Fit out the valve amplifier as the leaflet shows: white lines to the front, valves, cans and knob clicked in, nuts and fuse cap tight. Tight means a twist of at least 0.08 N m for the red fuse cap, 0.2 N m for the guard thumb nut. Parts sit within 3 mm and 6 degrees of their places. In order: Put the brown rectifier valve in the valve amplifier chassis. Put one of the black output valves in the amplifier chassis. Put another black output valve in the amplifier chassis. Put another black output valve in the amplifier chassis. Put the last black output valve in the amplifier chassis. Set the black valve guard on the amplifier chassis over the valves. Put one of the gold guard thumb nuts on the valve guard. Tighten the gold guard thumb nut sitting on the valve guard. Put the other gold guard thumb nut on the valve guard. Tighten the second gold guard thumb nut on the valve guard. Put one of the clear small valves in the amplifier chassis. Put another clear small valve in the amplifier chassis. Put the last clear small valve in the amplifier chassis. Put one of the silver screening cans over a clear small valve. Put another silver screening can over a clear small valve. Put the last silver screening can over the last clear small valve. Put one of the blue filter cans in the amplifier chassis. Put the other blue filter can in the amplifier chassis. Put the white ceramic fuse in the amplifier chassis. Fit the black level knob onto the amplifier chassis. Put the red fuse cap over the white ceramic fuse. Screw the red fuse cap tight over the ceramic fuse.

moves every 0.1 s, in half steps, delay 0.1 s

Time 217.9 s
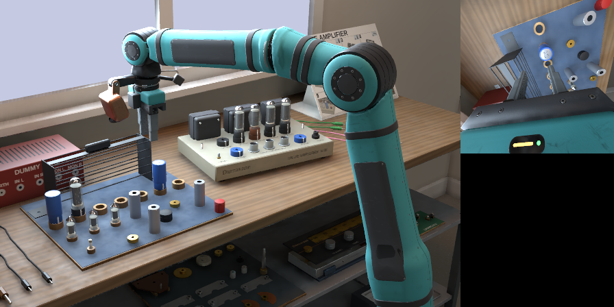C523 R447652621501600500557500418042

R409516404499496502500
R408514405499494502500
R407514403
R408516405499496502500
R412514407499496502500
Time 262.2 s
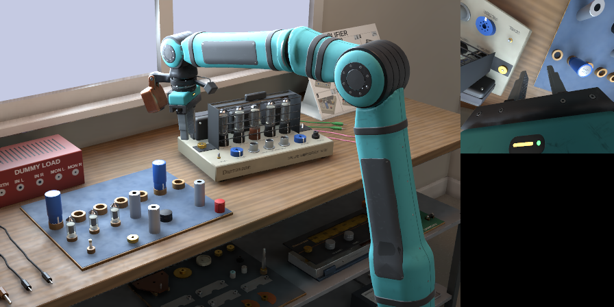C523 R472659641506600498466500406039

R476506415499548498500
R476504414500548500500
R476506415500548500500
R476506415497548499500
R476506415497548500500
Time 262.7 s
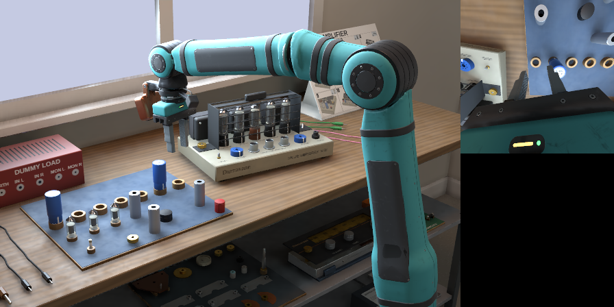C523 R466661623506600496435501424039

R475506414497548500500
R476506414499548499500
R477506414498548499500
R475508414498548499500
R474506415497548501500
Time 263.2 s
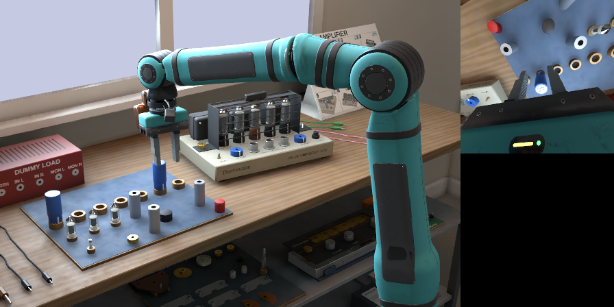C523 R461663605505600493412501452039

R475506416497550501500
R475506414497550501500
R476506414498548499500
R476506416498548500500
R474508416498548500500
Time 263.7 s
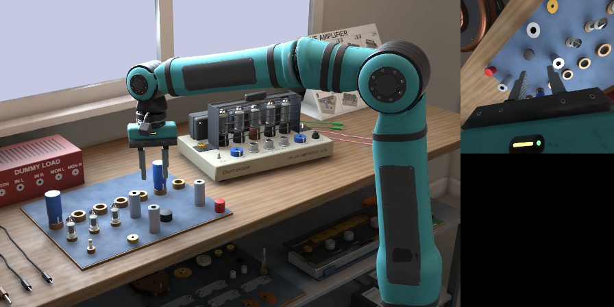C523 R455665587502600490401501486039

R475510415498548502500
R475514415498548502500
R477522415498548502500
R477532418496548500500
R478548423496546501500
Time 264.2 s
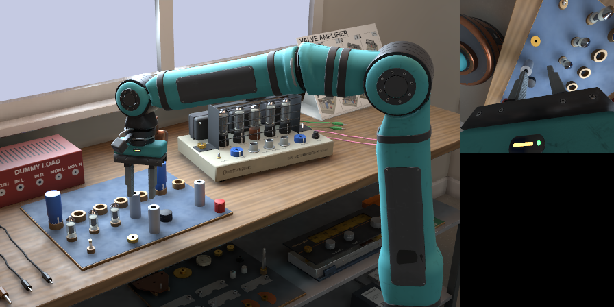C523 R449668569498599490402500522039

R480564431498540501500
R485570450498528501500
R492566471498516501500
R499544487
hold
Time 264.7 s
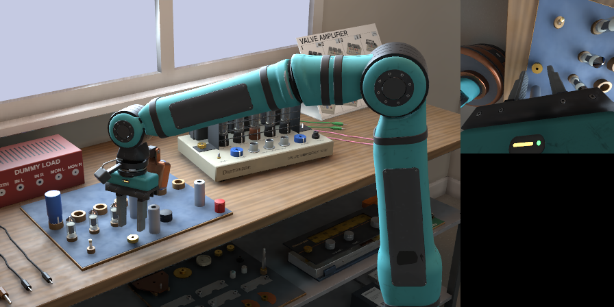C523 R446682557495599489410501544039

hold
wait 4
R504496503
hold
hold
hold
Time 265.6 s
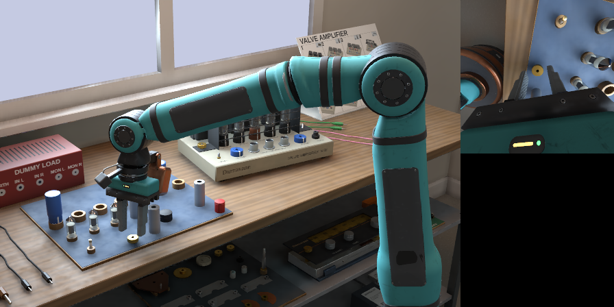C523 R446683557495599489410501544039

hold
R503518501
R503536501
R503536501
hold
R503504501
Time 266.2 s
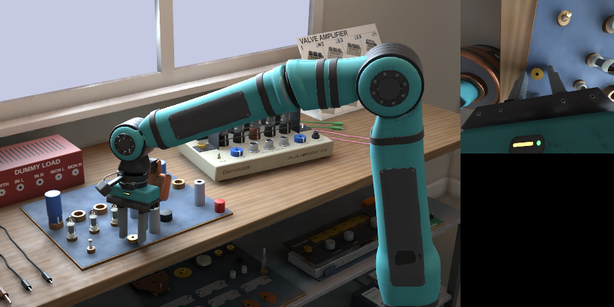C523 R446689557495599489410501544039

hold
R503498501
hold
R503498501501500502461
hold
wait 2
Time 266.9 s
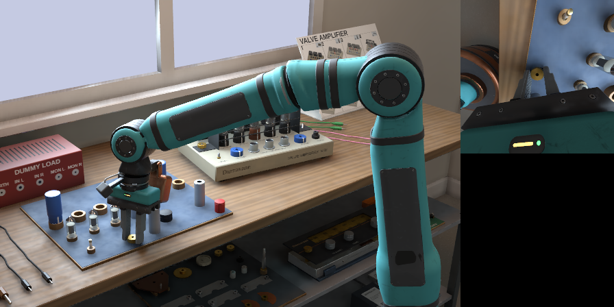C523 R446689557494599489410500544025

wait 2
R502472499
R503444501
R506410504
R513392514500502500500
R529390537500504500500
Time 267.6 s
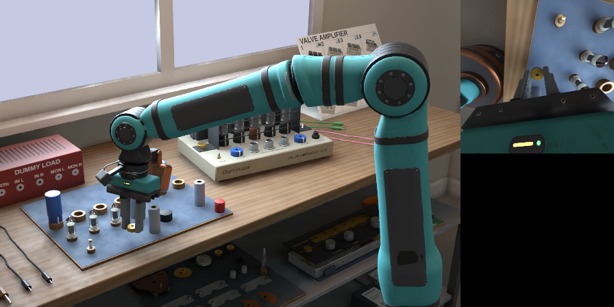C523 R446682558495599489410500544025

R548400561
R564422584500506500500
R575440599500508500500
R581458609500508500500
R584468611502508499500
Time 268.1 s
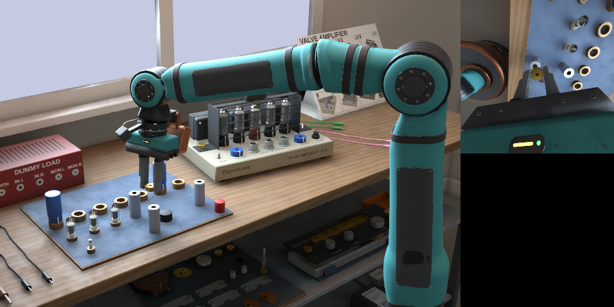C523 R457662573494599489412500548025

R585474613502508499500
R585476615502510499500
R585476615502510499500
R585476615502508499500
R585476614502508499500
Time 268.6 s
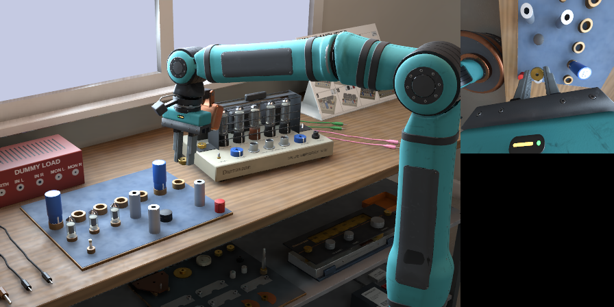C523 R475656597493599489415500553025

R586478613502508499500
R586478614502510499500
R586478614502510499500
R585478614502508499500
R585478616502508499500
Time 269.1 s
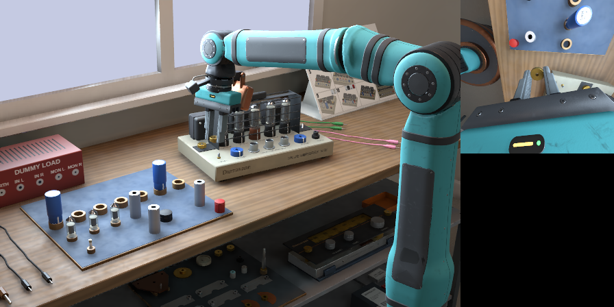C523 R492652621492599490419500559025

R585478613500508497500
R585478614502508499500
R585478614502508499500
R585478614502510499500
R584478614502510499500
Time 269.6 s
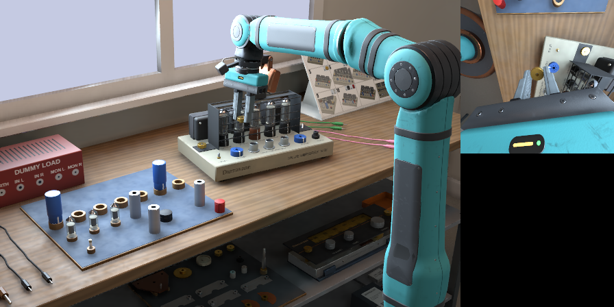C523 R510647645492599490422500563025

R584478614502510499500
R585478614502508499500
R586478613500508500500
R583478613500508500500
R585478612501508499500
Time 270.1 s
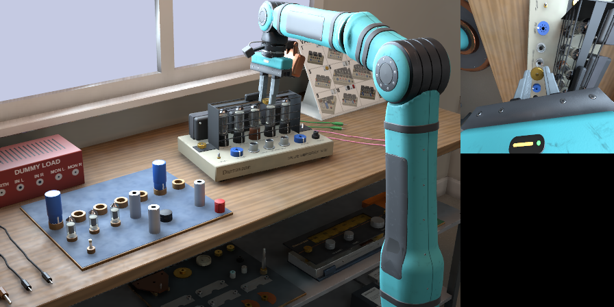C523 R528642669491599491427500568025

R583478614501508499500
R584480613501508499500
R584484614501510499500
R584494611501510499500
R578514603501508499500
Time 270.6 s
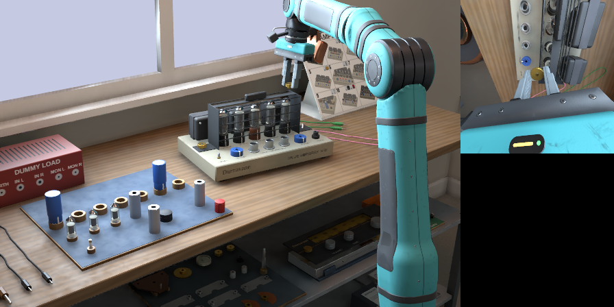C523 R546639694491599492431500573025

R568536591500506500500
R548568566500504500500
R530594538
R514616515501502499500
R506620502
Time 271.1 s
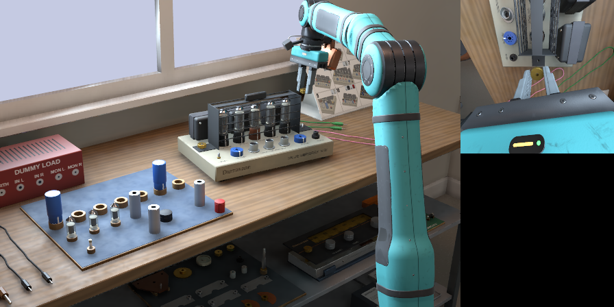C523 R557651710490599491434500575025

R501608498
R500586497
R500550497
R500522497
hold
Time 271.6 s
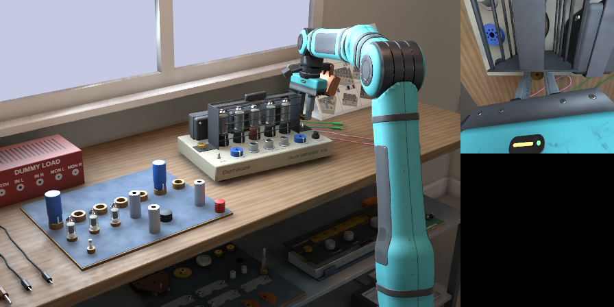C523 R557670710491599492435500576025

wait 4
R500496497
R498496496
hold
hold
hold
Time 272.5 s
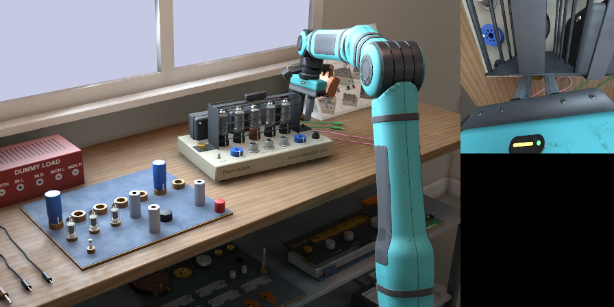C523 R557671710491599492434500576025

R501508496
R501518496
R501528496499500502500
R500528497499502502500
R500520497500516500500
R500510497500532500500
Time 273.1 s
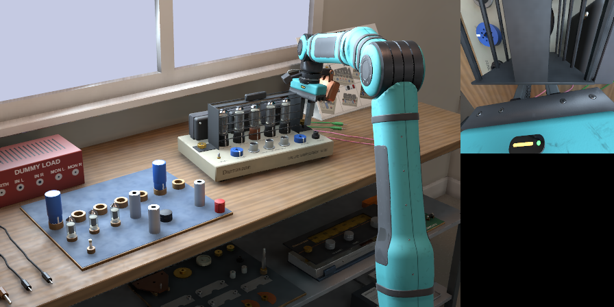C523 R557675710490599492435500576025

R500502497500542500500
R500502497500546500500
R499502497500546500500
R499502497500544500500
R500502496500532500500
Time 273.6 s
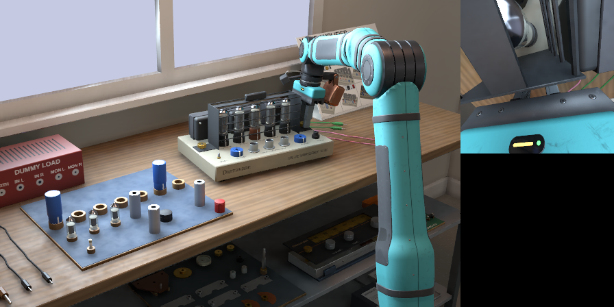C523 R557676710488599495458500591025

hold
hold
hold
hold
R499502496500500500510
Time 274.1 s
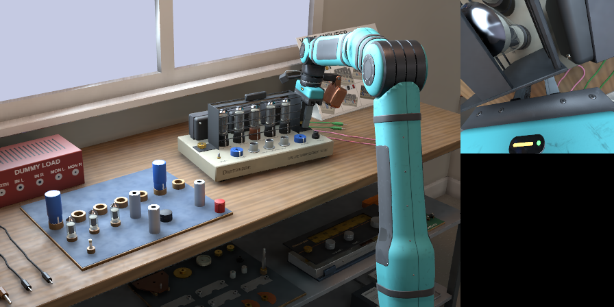C523 R557676710488599496471500596025

R499502496500500500504
hold
hold
R501494498499494502500
R501494498498482506500
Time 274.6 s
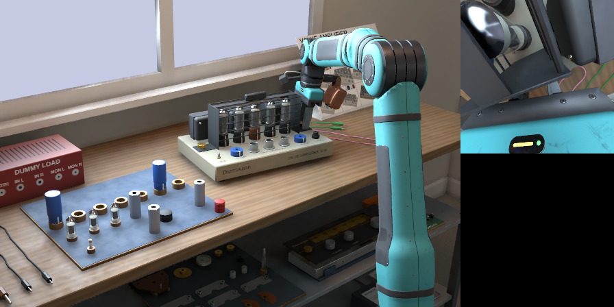C523 R557677710488599496471500596029

R501496498498472508500
R501496498497466509500
R494496489497472507500
R482498476
R495496479
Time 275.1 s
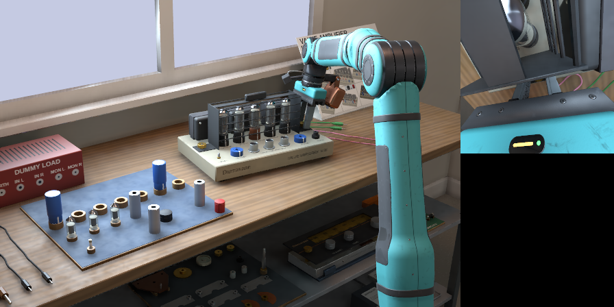C523 R557677709484598491453500588029

R529496502
R548496521
R535498531
R496498516
R453498490
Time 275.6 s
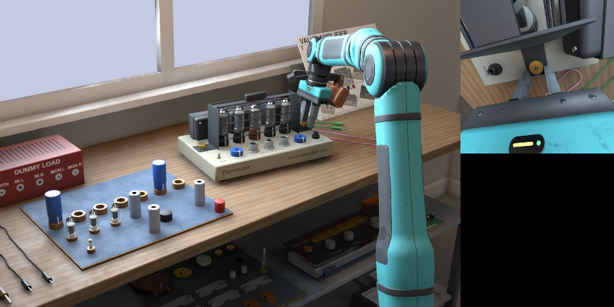C523 R561676712483598491452500588029

R442498468
R462496461
R505496478
R550496505
R558496527
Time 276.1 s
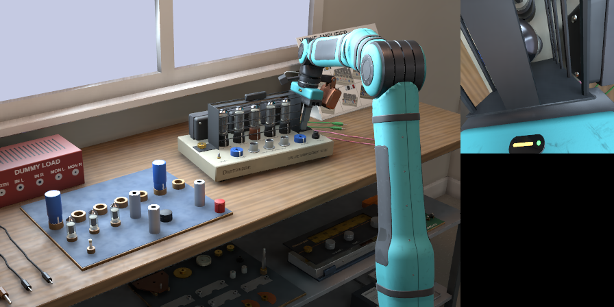C523 R554677707484598491452500588029

R541496534
R498496517
R453496490
R442498468
R460498460
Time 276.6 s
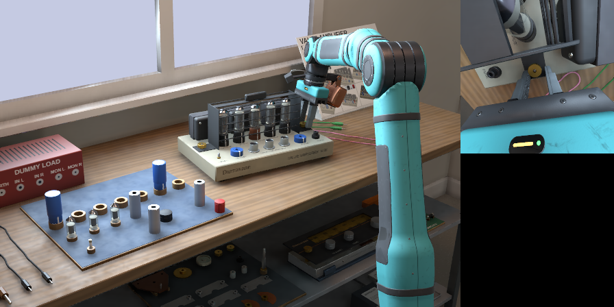C523 R557677710484598491452500588031

R505498478
R550496505
R558496527
R539496533
R498496517
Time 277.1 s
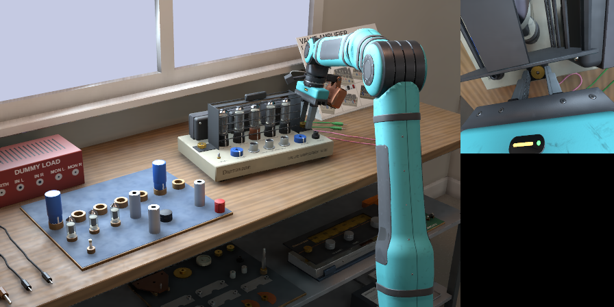C523 R559677710483598491452500588030

R453496490
R442498468
R460496460
R505496478
R550496505
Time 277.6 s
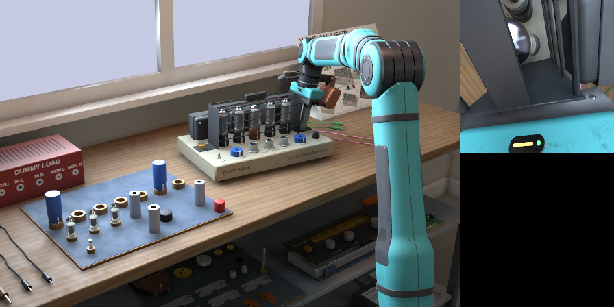C523 R554677708484598491452500588029

R558498527
R541496534
R498496517
R453496490
R442498468
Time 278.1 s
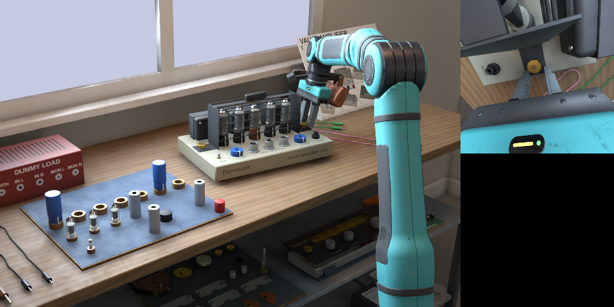C523 R560676712483598491452500588031

R460498460
R504496477
R548496504
R558496527
R541496534
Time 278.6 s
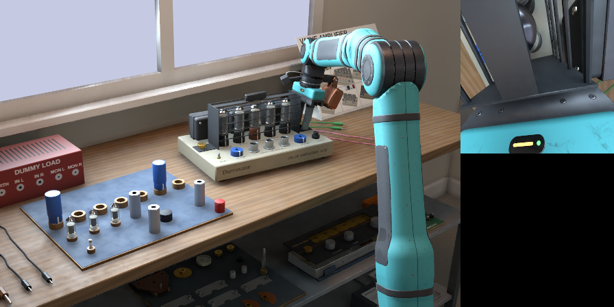C523 R555677708484598491452500588031

R498496517
R453496490
R442498468
R462496461
R505496478
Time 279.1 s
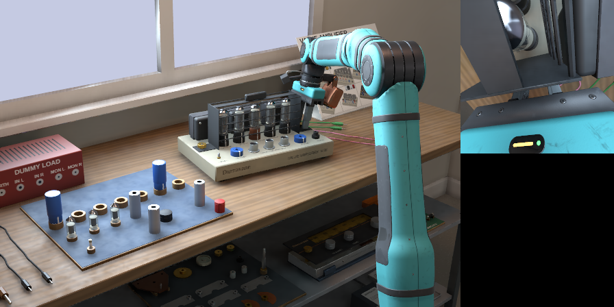C523 R555677709484598491452500588029

R550496505
R558498527
R541496534
R498496517
R451496489
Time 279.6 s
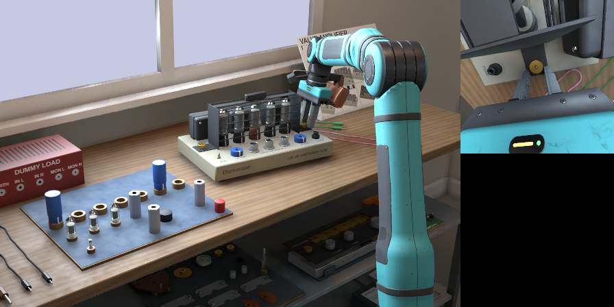C523 R561676712483598491452500588029

R442498468
R460498460
R505498478
R548496504
R558496527
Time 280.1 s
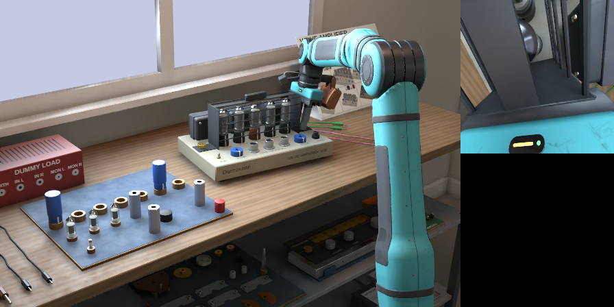C523 R554677707484598491452500588032

R541496534
R498496517
R453496490
R442498468
R459498459
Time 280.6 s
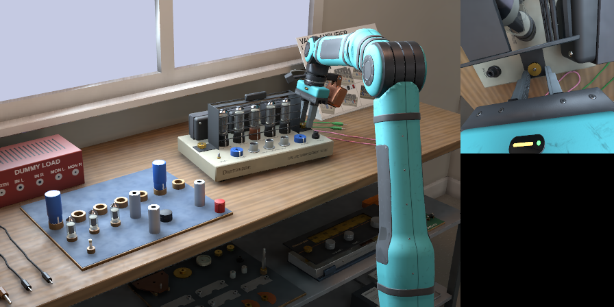C523 R558677711484598491452500588031

R504498477
R548498504501500503500
R558496527
R542496535
R503496520
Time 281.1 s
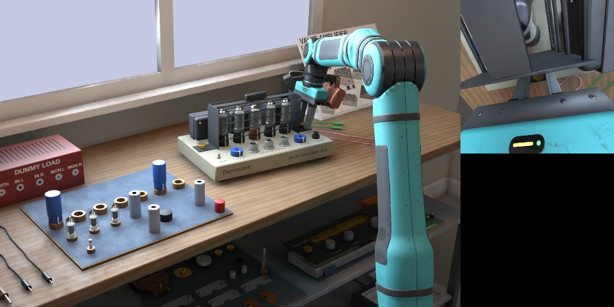C523 R559677710483598491451499587029

R455496491
R442496468
R457496458
R485498469499494502500
R506498485499482502500
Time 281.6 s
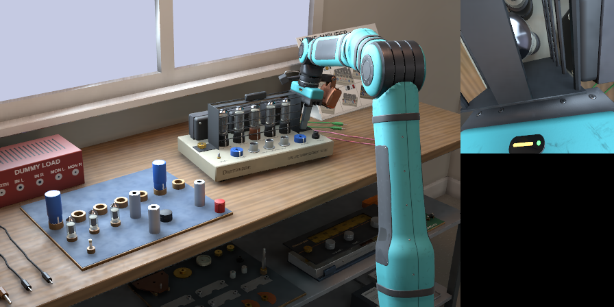C523 R554676708484598491451500587029

R513498501500472500500
R515496509500466500500
R515496513500464500500
R515496514500464500500
R511498509500470500500
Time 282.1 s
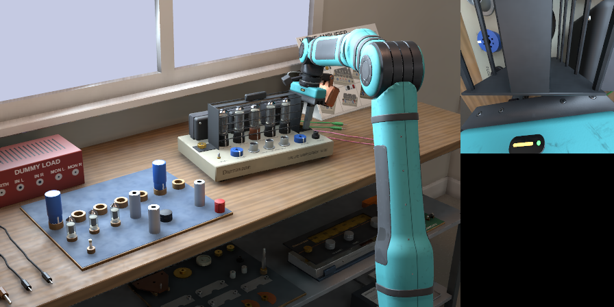C523 R556677708486598487434500575029

hold
hold
hold
hold
R500496497501500501471
hold
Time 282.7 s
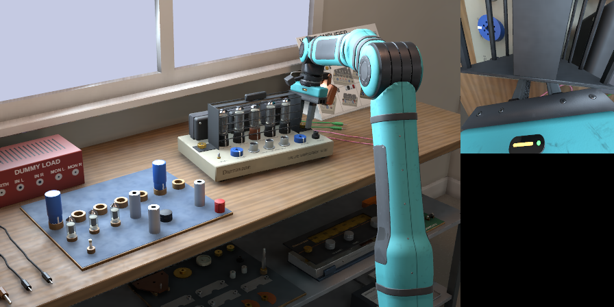C523 R557677710487598486426500568029

hold
hold
R500496497500502500500
R500496497500514500500
R500496497500528500500
R500496497500540500500
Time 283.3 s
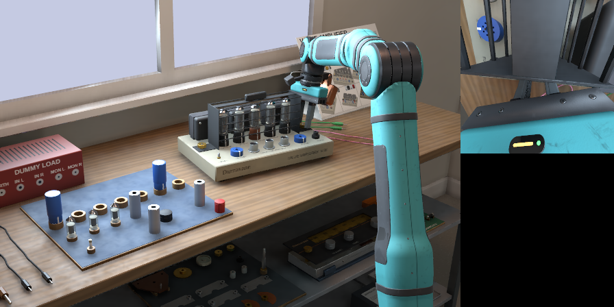C523 R557677710486598486429500570025

R501496499500546500500
R501496498500546500500
R501496498500546500500
R501496498499546497500
R501496498499548497500
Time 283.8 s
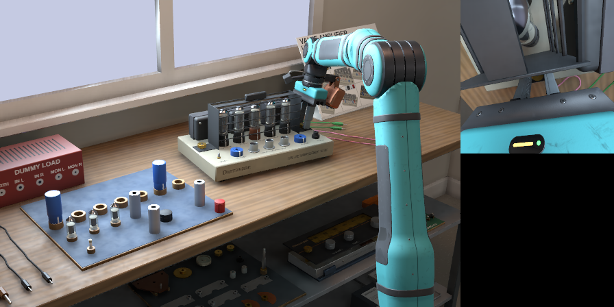C523 R557677710482598491454500589025

R501496498500546500500
R501496498500542500500
R501496498500530500500
hold
hold
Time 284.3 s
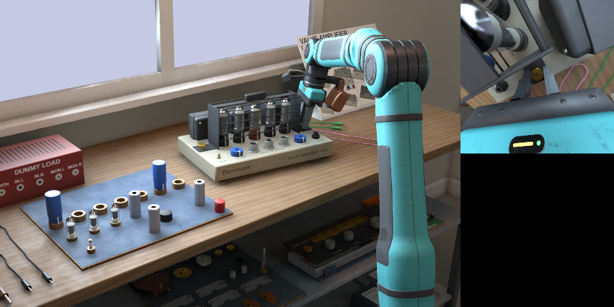C523 R557677710481598496480500598025

hold
hold
R500496498500500500510
hold
hold
hold
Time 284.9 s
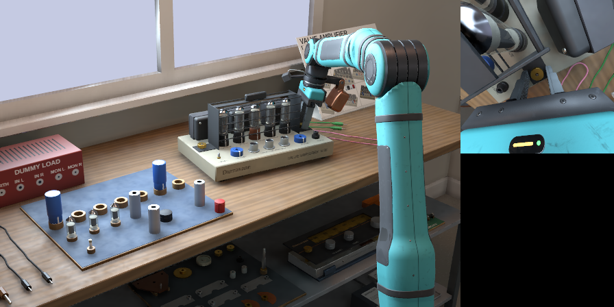C523 R557677710481598496482500598034

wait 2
R501484496500502498500
R503462496501500492500
R505428497505500485500
R504398499506500477500
R505378497504500476500
R501370496
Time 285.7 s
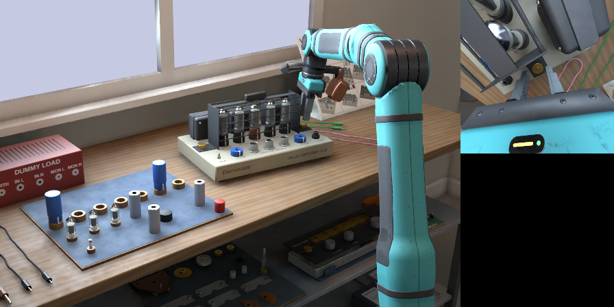C523 R558667710489599498482500598034

R491378482
R475396461500496498500
R455422433500494500500
R437448409500492500500
R425474394500490500500
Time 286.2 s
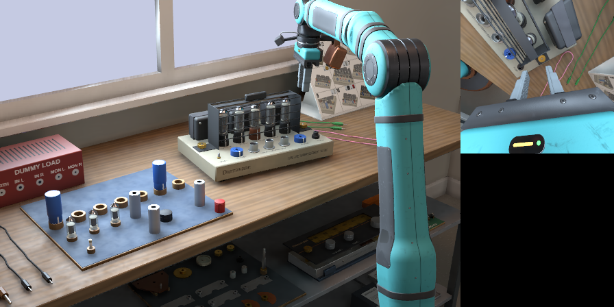C523 R554644705496600499481500598034

R419492387500490500500
R417504385500490500500
R416510387500490500500
R415512388500488500500
R414512388500488500500
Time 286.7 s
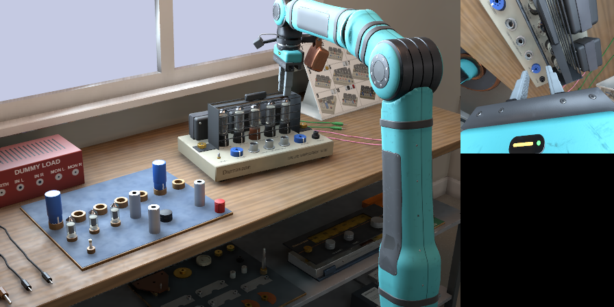C523 R538642682496600499474500597034

R414512388500490500500
R411512389500490500500
R409512391500490500500
R410512391498488499500
R409512393500490500500
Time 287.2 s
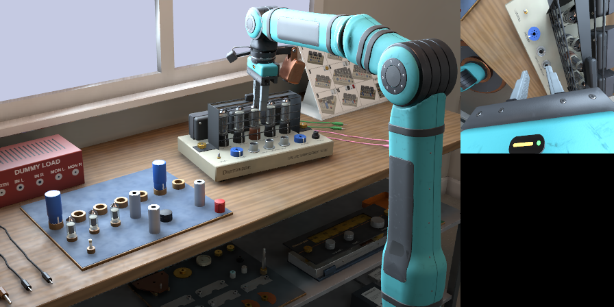C523 R519645659497600500466500594034

R408512393500490500500
R406514394500490500500
R404512396500488500500
R402514397500488500500
R403514398498488499500
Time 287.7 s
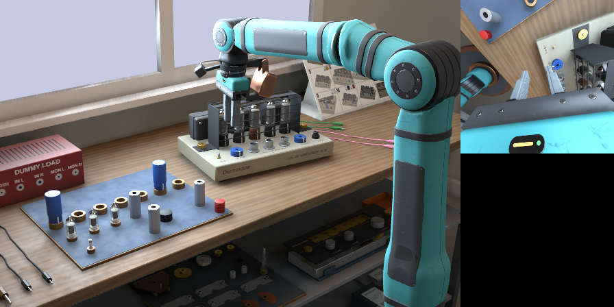C523 R499648637498600500459499591034

R402514399497488501500
R400512400499488502500
R398512401499490502500
R398512402500490500500
R398514404500490500500
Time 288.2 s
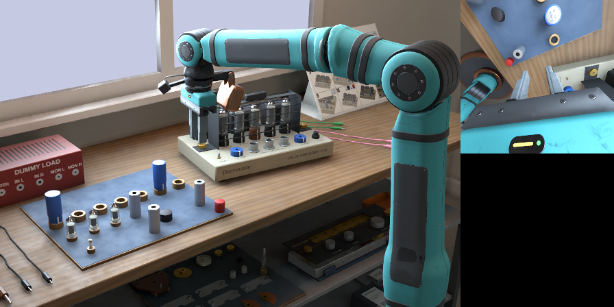C523 R478651616499600500451500587034

R398514405500488500500
R396514406499488502500
R395514407497488501500
R394518410499488502500
R393526412500490500500
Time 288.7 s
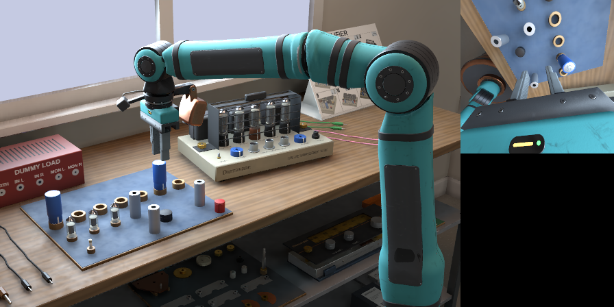C523 R457655596500600500444500583034

R399540418500490500500
R408558426500490500500
R428570442
R453570462499496502500
R476556482
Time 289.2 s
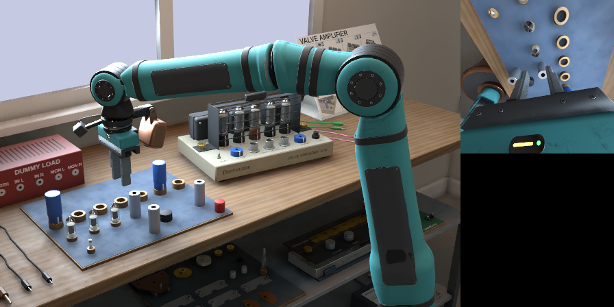C523 R436664579501600501439500579034

R492532494
hold
hold
hold
hold
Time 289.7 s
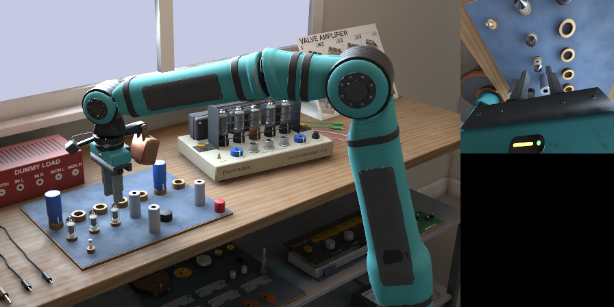C523 R433672577500600500438500579034

hold
R503498502
hold
R503498502
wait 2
R503514502
R503530502500498500500
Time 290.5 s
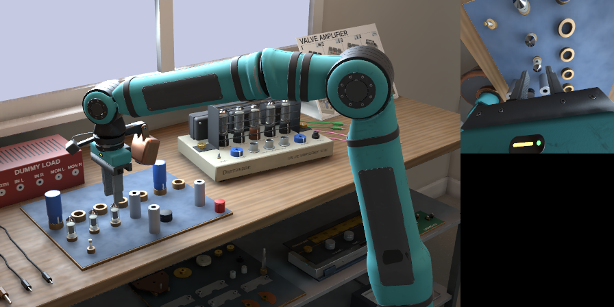C523 R433672577500600500438500579034

R502540501
R503538500
R503524500
hold
hold
